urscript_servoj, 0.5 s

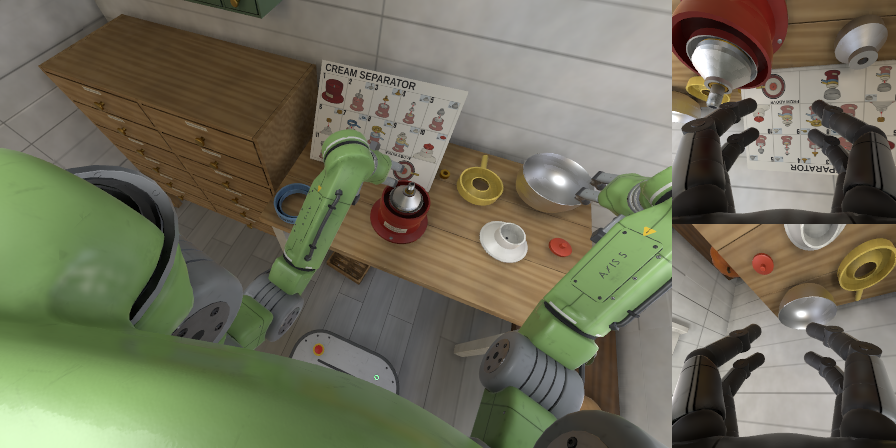R joints 15 -16 78 74 135 118 55, 576 -355 280, 59 -25 -76, 39 92 0, 47, tips 18 -31 146, 18 31 146, -18 31 147, -18 -31 147. L joints -12 -18 49 102 34 -111 -49, 554 106 196, 66 -11 -75, 13 99 -3, 58, tips 18 37 147, 18 -37 147, -18 -37 146, -18 37 146. Torso joints 662. Base. Camera 92 25 730, 44 19 -88, 40 -92 0
servoj([0.2651, -0.2746, 1.3571, 1.2899, 2.3588, 2.0608, 0.9686]) # right
rq_move(161) # right
set_thumb([0.018, -0.031, 0.146]) # right
set_index([0.018, 0.031, 0.146]) # right
set_middle([-0.018, 0.031, 0.147]) # right
set_ring([-0.018, -0.031, 0.147]) # right
servoj([-0.2068, -0.3116, 0.8538, 1.7783, 0.5983, -1.9371, -0.8609]) # left
rq_move(139) # left
set_thumb([0.018, 0.037, 0.147]) # left
set_index([0.018, -0.037, 0.147]) # left
set_middle([-0.018, -0.037, 0.146]) # left
set_ring([-0.018, 0.037, 0.146]) # left
set_torso([0.662])
set_base([0.000, 0.000, 0.0000])

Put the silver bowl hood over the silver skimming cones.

rq_move(160) # right
set_middle([-0.018, 0.031, 0.146]) # right
set_ring([-0.018, -0.031, 0.146]) # right
servoj([-0.0143, -0.2668, 0.7614, 1.6737, 0.4817, -1.8098, -0.8757]) # left
rq_move(138) # left
set_middle([-0.018, -0.036, 0.147]) # left
set_ring([-0.018, 0.036, 0.147]) # left
set_base([0.000, 0.000, 0.0002])
